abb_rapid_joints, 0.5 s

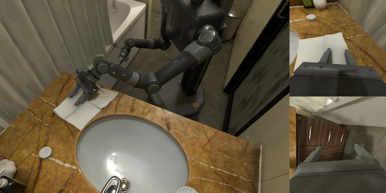R joints -5 1 112 34 -62 26, 493 -150 569, 67 47 -57, -19 -63 -75, 110. L joints 54 5 76 -15 -79 -155, 784 223 821, 77 25 -58, 31 -95 0, 46. Torso joints 473. Camera 679 778 1527, -25 -53 -81, -93 37 4
T_ROB_R: MoveAbsJ [-5.2,1.4,112.3,34.4,-61.9,26.5], vmax, fine, tool0;
T_ROB_R: g_MoveTo 110.0;
T_ROB_L: MoveAbsJ [53.6,5.3,75.9,-15.1,-78.9,-154.5], vmax, fine, tool0;
T_ROB_L: g_MoveTo 46.4;
Set_torso [473.1];

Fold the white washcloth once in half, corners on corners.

T_ROB_R: MoveAbsJ [-5.2,1.4,112.1,34.4,-61.8,26.5], vmax, fine, tool0;
T_ROB_L: MoveAbsJ [60.7,3.4,59.5,-21.0,-70.8,-146.6], vmax, fine, tool0;
